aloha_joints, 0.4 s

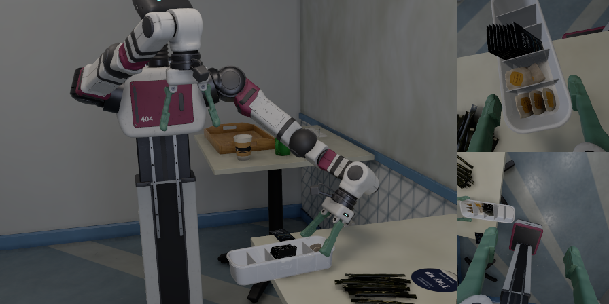R joints 108 2 15 -157 115 -154, 526 38 430, 0 0 -100, 0 -100 0, 100. L joints 22 45 41 -101 90 -116, 432 361 64, 7 -61 -79, -99 -12 0, 100. Torso joints 767. Camera 1621 -69 640, -95 17 -25, 18 98 -4
[0.385, 0.780, 0.710, -1.765, 1.576, -2.017, 1.00, 1.879, 0.039, 0.256, -2.732, 2.013, -2.691, 1.00, 0.767]

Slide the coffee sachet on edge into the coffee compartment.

[0.296, 0.864, 0.846, -1.639, 1.573, -1.922, 1.00, 1.864, 0.037, 0.294, -2.732, 2.033, -2.680, 1.00, 0.767]
